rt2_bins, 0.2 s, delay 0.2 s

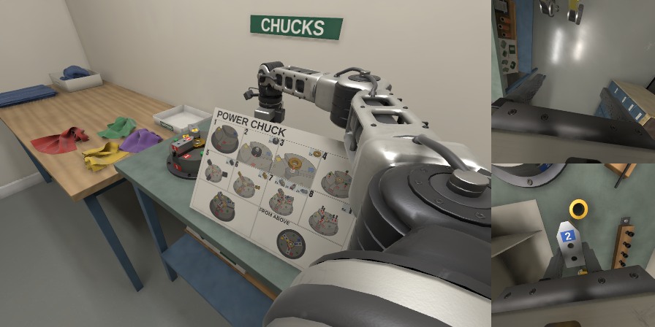R 427 -625 991, 0 0 -100, 14 -99 0, 34. L 357 188 1307, 0 0 -100, 0 100 0, 110. Base. Head -53 36. Camera 93 -70 1359, 49 -65 -58, -79 -61 0

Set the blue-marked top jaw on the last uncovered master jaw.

0 128 128 128 128 128 128 255 128 128 128 128 128 128 0 172 128 127 128 128
